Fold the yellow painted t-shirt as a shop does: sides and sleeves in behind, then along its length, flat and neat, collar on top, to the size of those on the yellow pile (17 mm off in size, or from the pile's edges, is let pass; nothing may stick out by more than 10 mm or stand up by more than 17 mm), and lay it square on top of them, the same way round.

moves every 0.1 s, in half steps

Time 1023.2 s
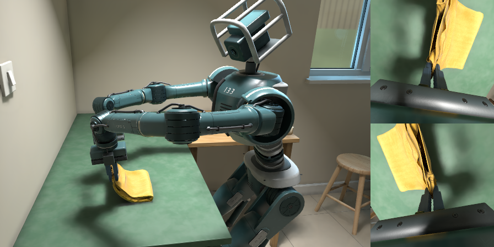C519 R436630517513599492402511481007e471580584 L444632482508599514598490518008e500563432

hold
R504494501 L502494501
R506490500 L506490502
R508482501499500502500 L510482502
R512478502 L512478502
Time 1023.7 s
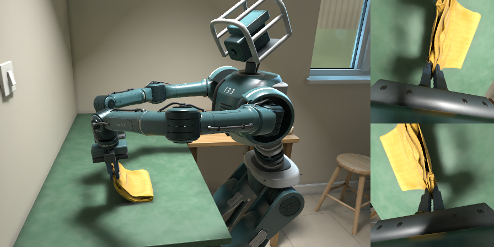C519 R437628517512599492402511481007e471579586 L445630482508599514598490518008e500562431

R512472502501500503500 L512472502499500502500
R512470502 L512470502
R510466502499500502500e498480510 L511468500499500502500
R506466500499500504500e498480510 L506466500500500504500
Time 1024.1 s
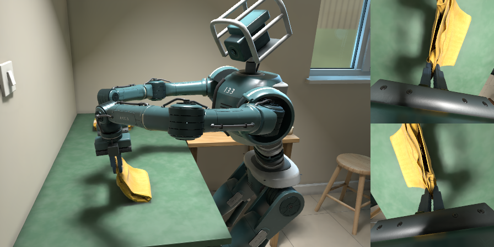C519 R440622518511599492402509481007e470576588 L448624483507599513598491518008e502559429

R502468501e500482506 L504466501
R500468500499502502500e499484502 L502468501499500502500
R496466499499502504500e499480504 L498466499499500504500e502488501
R496468499500500506500 L496468499498500506500e506482500
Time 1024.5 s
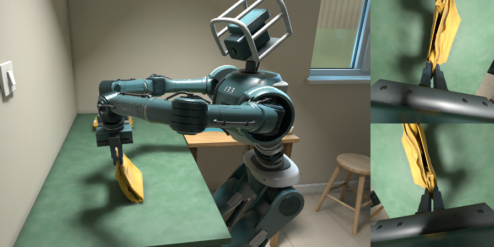C519 R440615518508599491402506482007e470572589 L448616483504599513598494518008e504555428

R492466499500500506500 L493468497500498506500
R490466498500500506500 L489468500499500508500
R488474498499500508500 L488474498498500506500
R486478497497500507500 L486476497498500506500
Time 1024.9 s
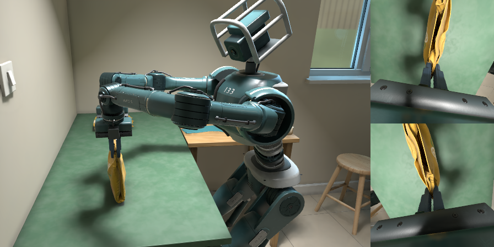C519 R438608518503600491402501482007e470569589 L446610482499599512598499518008e505552429

R482482497498500506500 L482480497499500508500
R475484497500500506500 L477484498499500508500
R476486495500500506500 L474488494500498506500
R478490496498500506500 L476490495500498506500
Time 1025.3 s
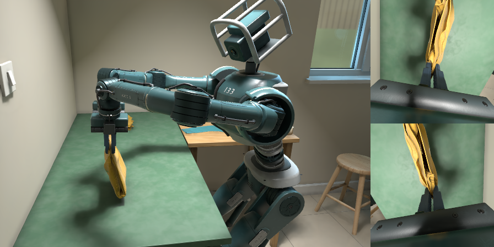C519 R433604517498599490402496482007e470566587 L441606482494599511598504519008e504550430

R482494497498500506500 L482494497
R486496497 L486496497499500504500
R493498497
hold
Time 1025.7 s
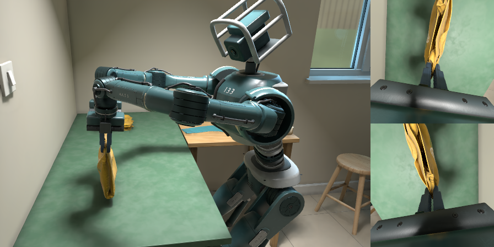C519 R430604516496599489402494482007e470566586 L438605481491599511598507519008e504550431

hold
hold
hold
hold
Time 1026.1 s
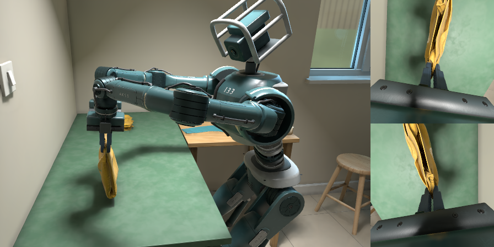C519 R430603516496599489402494482007e470566586 L438605481491599511598507519008e504550431

hold
hold
hold
hold
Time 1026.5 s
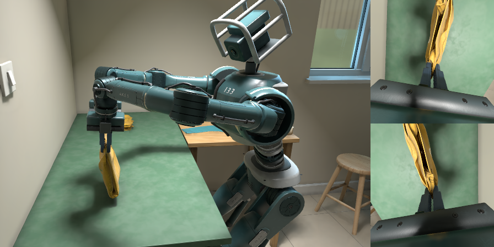C519 R430603516496599489402494482007e470566586 L438605481491599511598507519008e504550431

hold
hold
hold
hold
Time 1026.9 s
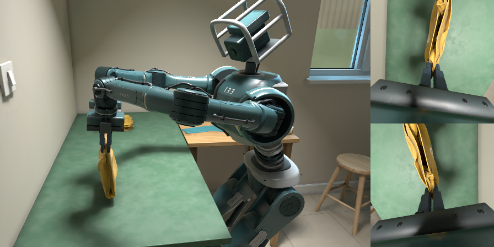C519 R430603516496599489402494482007e470566586 L438605481491599511598507519008e504550431

hold
hold
hold
hold
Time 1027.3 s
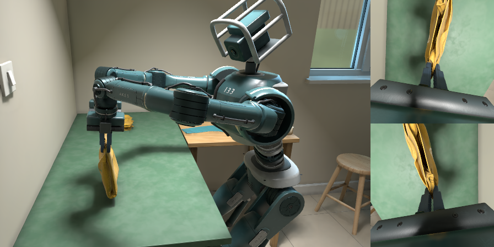C519 R430603516496599489402494482007e470566586 L438605481491599511598507519008e504550431

hold
hold
hold
hold
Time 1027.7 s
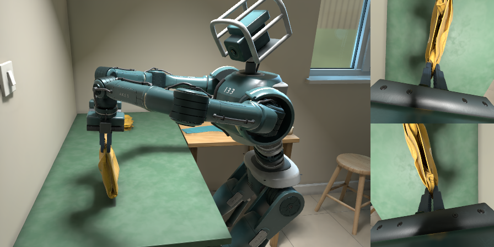C519 R430603516496599489402494482007e470566586 L438605481491599511598507519008e504550431

hold
R500504500501500503500 L500504500
R500508500 L500508500499500502500
R501514503499500504500 L500512500499500504500
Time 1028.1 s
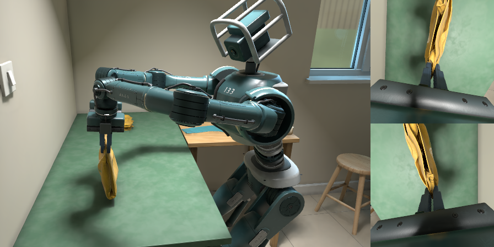C519 R430604516495599489402493482007e470566586 L438606481491599510598507519008e504551430

R502516501499500504500 L502516501500500504500
R504518501498502506500 L506518502500500506500
R508520501499502508500 L506520500499500508500e508498490
R511520504499500508500 L510518502497498507500
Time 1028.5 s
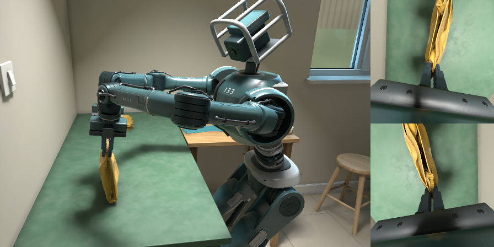C519 R431608517490599488402488483007e470569589 L439610481486599510598512519008e505551429

R514516503499500508500 L514516503499498508500
R522514504498500510500 L522514504498500510500
R528510504498500510500 L531512503498500510500
R534508507498500510500e501502530 L534508507498500510500
